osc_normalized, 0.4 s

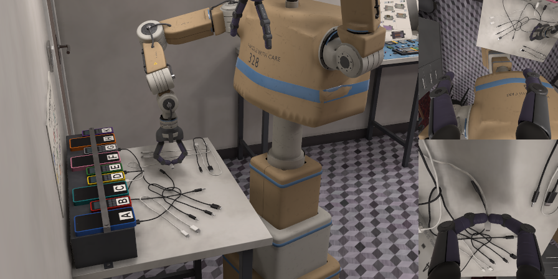R 327 -221 50, 1 4 -100, -94 34 0, 0, tips 0 -9 130, 0 7 130. L 255 125 559, 0 0 -100, 0 -100 0, 126, tips 0 75 146, 0 -74 147. Base. Camera 975 1108 870, -46 -77 -44, -85 52 -2

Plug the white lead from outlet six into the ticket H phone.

[0.187, -0.273, 0.096, -0.004, 0.003, -0.706, 0.99, 0.000, 0.000, 0.000, 0.000, 0.000, 0.000, 0.001, -0.002, 0.000, 0.000, 0.000, 0.000, -1.00, 0.000, 0.000, 0.000, 0.000, 0.000, 0.000, 0.000, 0.000, 0.000]
